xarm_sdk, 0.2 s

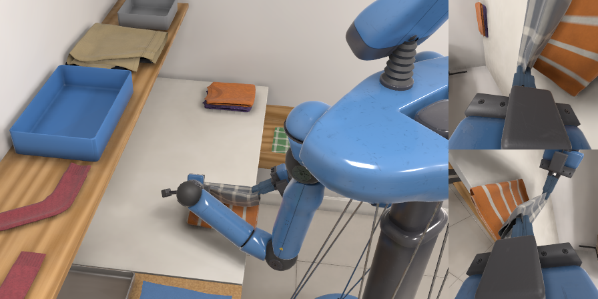R 373 116 873, 53 71 -47, 46 23 86, 3. L 504 254 866, 58 -56 -59, -43 41 -81, 4. Base. Camera -619 1016 2083, 63 -48 -62, -60 -80 2
right.set_servo_cartesian([373.3, 115.8, 872.7, 118.8, -11.7, 136.9])
right.set_gripper_position(24)
left.set_servo_cartesian([504.0, 254.0, 866.3, -126.3, -0.2, -133.8])
left.set_gripper_position(34)
base.move(0.0, 0.0, 0.0)

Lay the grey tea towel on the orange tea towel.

right.set_servo_cartesian([361.0, 127.5, 859.3, 117.9, -7.8, 139.5])
right.set_gripper_position(1)
left.set_servo_cartesian([492.6, 264.9, 854.4, -128.3, 0.1, -133.3])
left.set_gripper_position(6)
base.move(0.0, 0.1, 0.0)
